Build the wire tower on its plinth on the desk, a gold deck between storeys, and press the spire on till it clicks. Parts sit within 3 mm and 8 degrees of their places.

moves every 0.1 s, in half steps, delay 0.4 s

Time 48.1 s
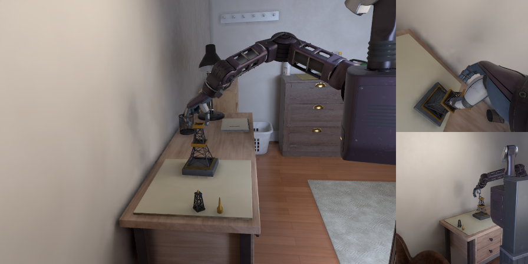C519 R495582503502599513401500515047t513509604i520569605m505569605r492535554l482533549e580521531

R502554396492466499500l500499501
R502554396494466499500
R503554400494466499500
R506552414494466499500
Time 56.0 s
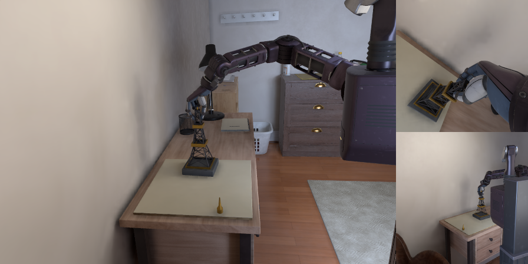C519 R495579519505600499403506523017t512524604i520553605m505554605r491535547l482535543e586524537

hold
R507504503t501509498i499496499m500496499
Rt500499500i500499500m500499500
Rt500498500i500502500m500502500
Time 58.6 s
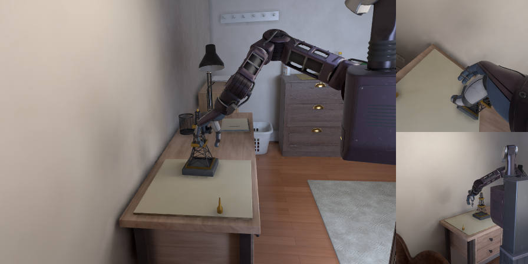C519 R504590471502600500404502527036t513515605i520563605m506563605r492534555l482533550e570518520

R516558438
R513546459500502502500e467570449
R510534474e476572466
R508522488
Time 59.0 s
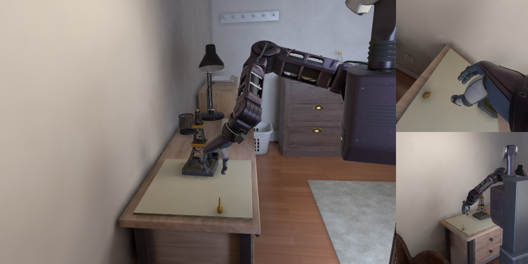C519 R507604453501600500404501529036t513515605i520563605m506563605r492534555l482533550e558527506

hold
hold
hold
R505520503t500504500i500498500m500498500e492540487
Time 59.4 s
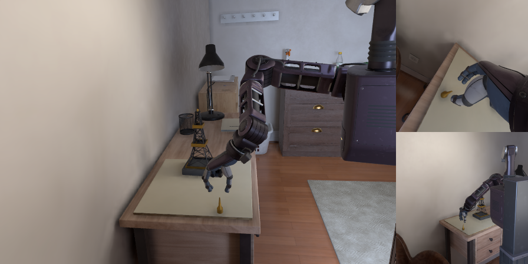C519 R509613445500600500405500530036t513515605i520563605m506563605r492534555l482533550e553537499

R505540503t500509498i499496499m499496499r500500498l501501499e489570486
R505560503t500504500i500498500m500498500r500500499l501500500
R504566501t500499500r500500501e495590483
R506558499r500500501l500500501e497580480
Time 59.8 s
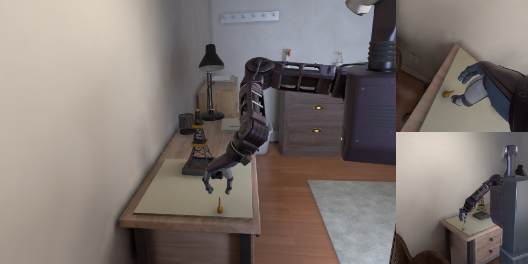C519 R509613444500600500405500530036t513515605i520563605m506563605r492534555l482533550e553539499

R506542501m500501500e499564482
R505520503e496534478
R505510503
hold
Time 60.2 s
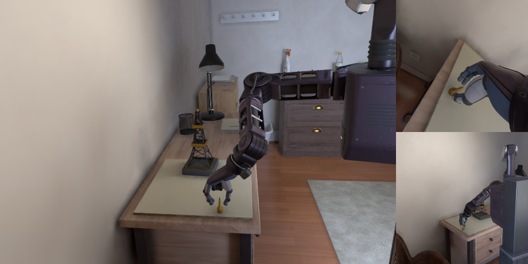C519 R509625444501600500405501530029t513519604i520561605m506561605r492534555l483533550e552550500

hold
Rt500505500i500495500m500495500
hold
Rt500505500i500495500m500495500
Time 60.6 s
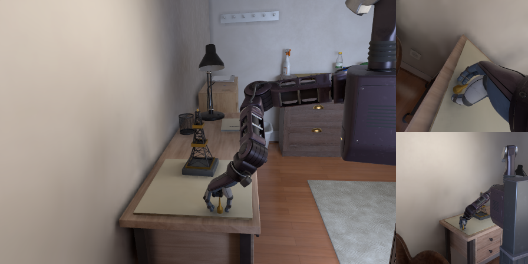C519 R509628444500600500405500530031t513517605i520561605m505562605r492534555l482533550e553558500

Rt500505500i500495500m500495500
Rt500504500i500495500m500495500
Rt500504500i500495500m500495500
Rt500505500i500495500m500495500
Rt500505500i500495500m500495500
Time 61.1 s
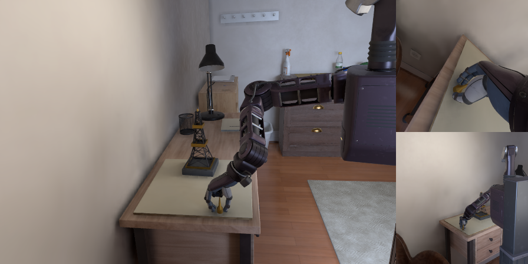C519 R509628444500600500405500530022t513522605i520556605m505557605r492534555l482533550e553558500

Rt500501500i500497500m500499500
Rt500507498i499497499m500497499l500500499
Rt501513496i498495498m499495497r500500497l500500498
Rt501517494i498494497m499493496
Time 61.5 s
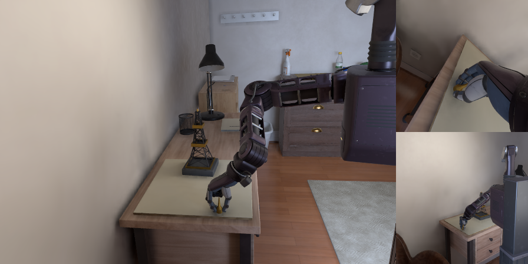C519 R509628444500600500405500530013t513526605i520551606m506552606r492534555l482533550e553558500

R504500501i499493497l501500498
R505492503t501516494i499492497m500492497r500500498l501501498
R503482508t501515495i499491497r500500498e490480477
R501468520r500500498l500500498e491452485
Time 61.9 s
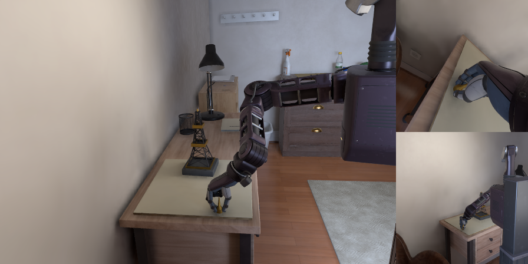C519 R509628444500600500405500530011t513527605i520550606m505551605r492534554l482533549e553558500

R499454533500500502500
R496438549r500500498l500500498e503436508
R495428564
R492424574
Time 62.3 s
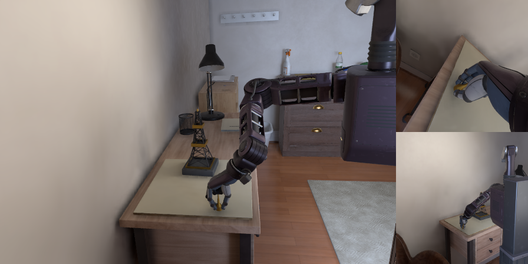C519 R509626445500600500405500530010t513528604i520550605m505551605r492534552l482534547e553556501

R491426579r500501498l500501498
R490426583502500502500
R490426583
R490426583
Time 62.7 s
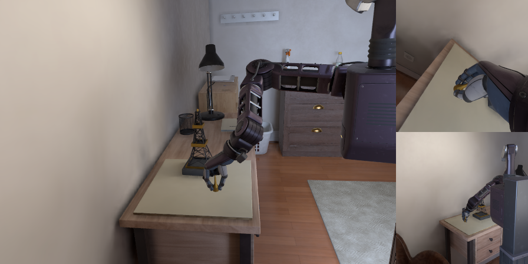C519 R507613455499600500405499530010t513528604i521549605m505551605r492534550l482534545e555541506

R492426583r500501499
R492428583
R490428583500502502500
R490428583e520492513
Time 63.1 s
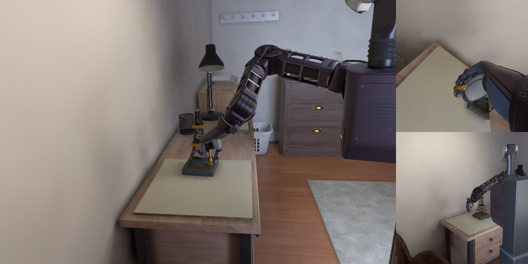C519 R504599471499600501405499530010t513528604i521549605m505551605r492535548l482535543e564530519

R492428583
R492428583
R490428583
R490434585502500502500
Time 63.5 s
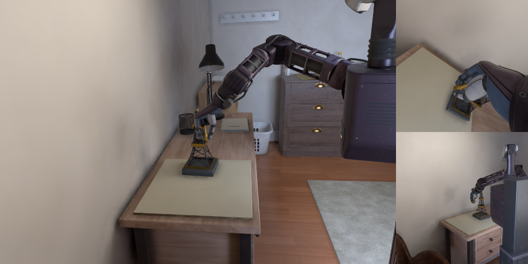C519 R501584487498600501405498531010t513528604i521549605m505551605r492535547l482535543e575523528

R491440587
R491462581
R495488566
R499512543500500502500
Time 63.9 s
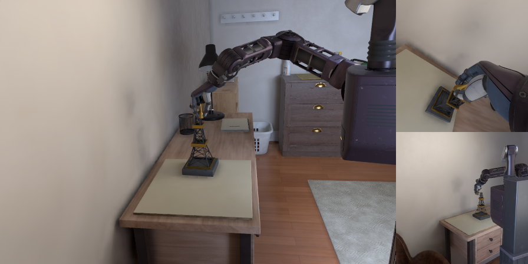C519 R498569503498600500405498531010t513528604i521549605m505551605r492535547l482535543e584520534

R501522520
R505518505
hold
hold
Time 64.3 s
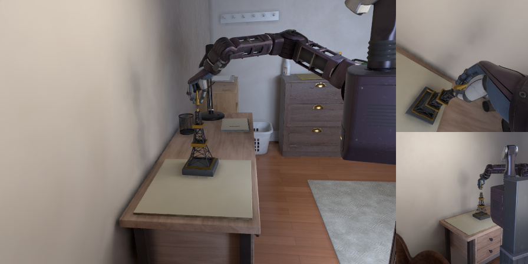C519 R496563518497600501405497531010t513528604i521549605m505551605r492535547l482535543e588520537

hold
hold
R505504503
R505508503
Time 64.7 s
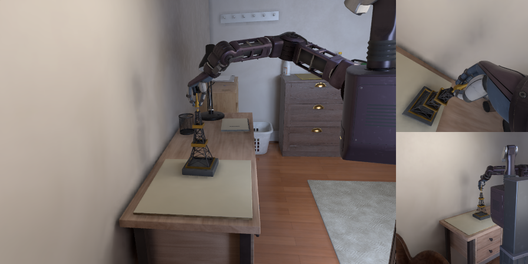C519 R495566519496600501405496531010t513528604i521549605m505551605r492535547l482535543e589522538

R505512503
R504512501
R506512501
R506512501m499491496r499501500
R506512501
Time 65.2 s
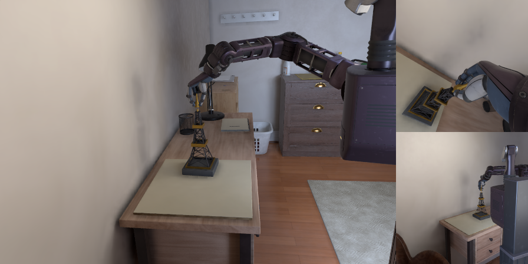C519 R495566519496600501405496531010t513528604i521549605m505551605r492535547l482535543e589522538

R504510501
R504510501
R504508501
R506506501
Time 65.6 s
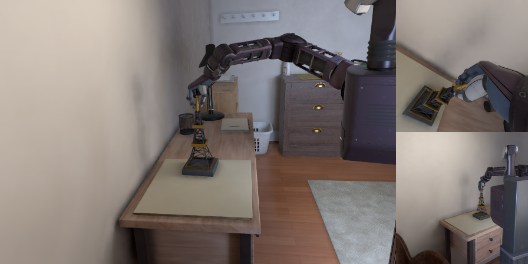C519 R495568519496600501405496531010t513528604i521549605m505551605r492536547l482535543e589523538

hold
hold
hold
Rt501508498i499496499m500496498
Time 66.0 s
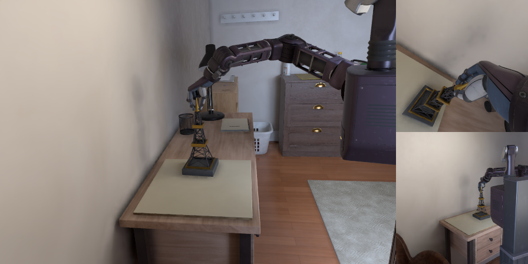C519 R495570519496600501405496531009t513528604i521549605m504550605r491536547l482535543e588524538

R505502503t500501500i500500501m500499500
Rt500498500i500502500m500502500
Rt500496500i500504500m500504500
Rt500490500i500512499m500511500r500500501l500500501
R506498501t500490500r500500503l501498502
R506486501t500494500m501507500r500499504l500499504
R506468501i499503500r500498506l500499503
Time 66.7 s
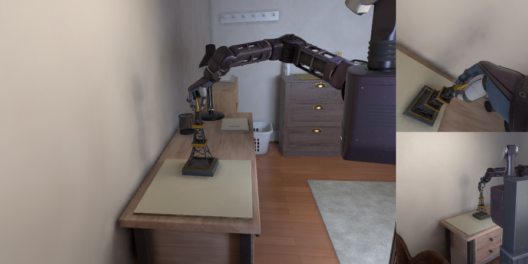C519 R495570519496600501405496531012t513526605i521550606m504551605r491536547l482535543e588524538

R502444500501500504500l500500502
R494430501503500508500l500500501
R466432506504500511500r500500502l501500501
R441448510504500513500l501500501
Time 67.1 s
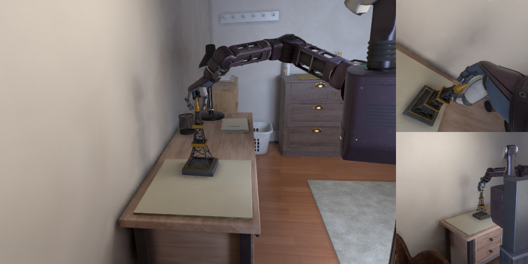C519 R495569519497600501405496531032t513517605i521561605m504561605r491536550l482533545e589524538

R421484514504500513500l501500501
R423524513505500515500l500500501
R445564511505500515500l500500501
R473590509507500515500l500500501e447550473
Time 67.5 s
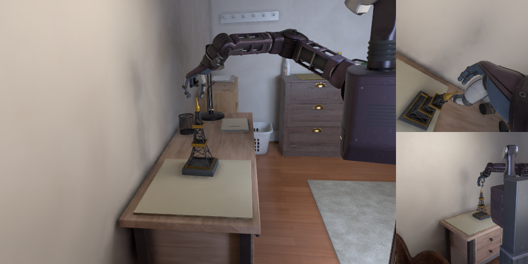C519 R492557519492600503405492531033t513517605i520562605m505562605r491534554l481533547e588520536

R495594505504500513500l500500501
R506584501504500511500
R508562499
R508544499l501500501
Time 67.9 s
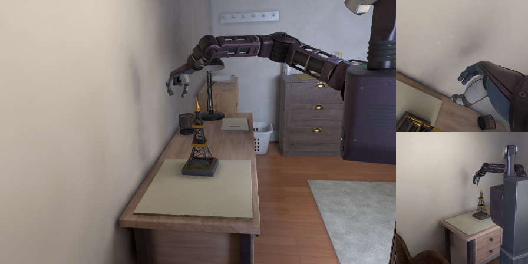C519 R477559521483598505406482530032t513517605i520562605m505562605r491534555l482533549e578523531

R508524499500500502500
hold
hold
hold
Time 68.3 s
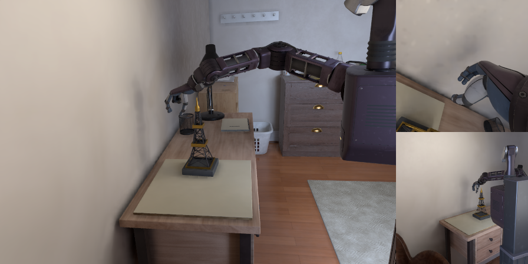C519 R475574522476597508408475529032t513517605i520562605m505562605r491534555l482533549e578530533

hold
R507508503
R505514503
R507516503
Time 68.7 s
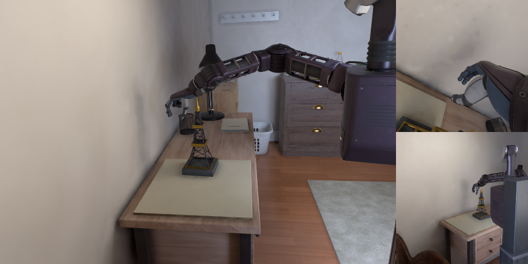C519 R475577522475597508408474529032t513517605i520562605m505562605r491534555l482533550e578531533

R506514501
R508514501
R506514501
R506518501
R506520501
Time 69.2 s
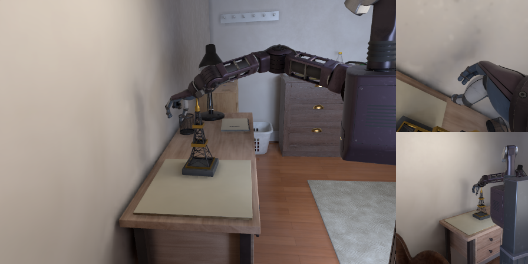C519 R475579522475597508408474529032t513517605i520562605m505562605r491534555l482533550e577532533

R506526501
R504530501
R503534504
R503536504
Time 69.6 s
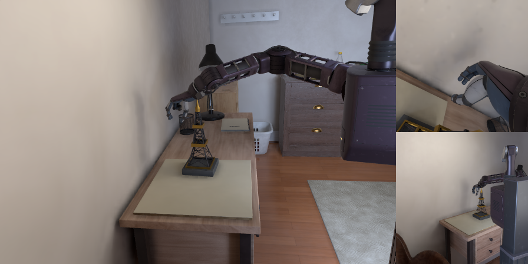C519 R475580522476597508408475529032t513517605i520562605m505562605r491534555l482533550e577533533

R501536506
R501536506
hold
hold
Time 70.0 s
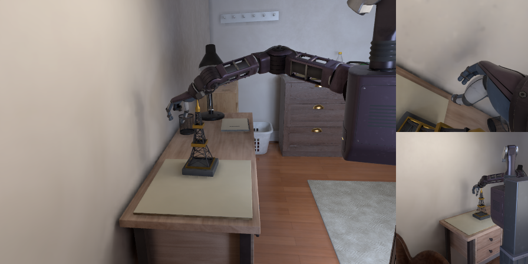C519 R476581521479597507407478529032t513517605i520562605m505562605r491534555l482533550e576533533

hold
R499510506t500488500i500512500m500512500
R499484508t500486500i500514500m500514500
R499444508
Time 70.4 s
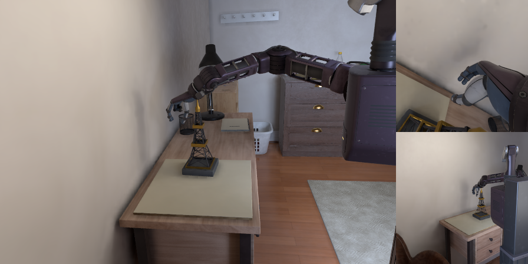C519 R476581521481598506406480529032t513517605i520562605m505562605r491534555l482533550e576533532

R505406503
R511384494
R514382489
R524396484
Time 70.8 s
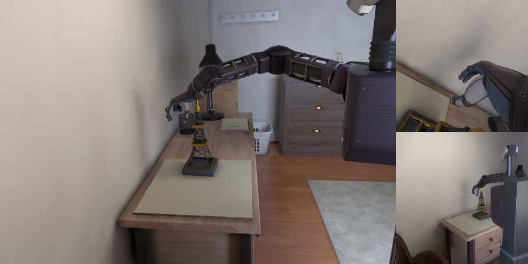C519 R475581522481598507407480529049t513509605i520571605m505570605r491534555l482533550e576533532

R533418482
R536446486
R531464491
R519484495
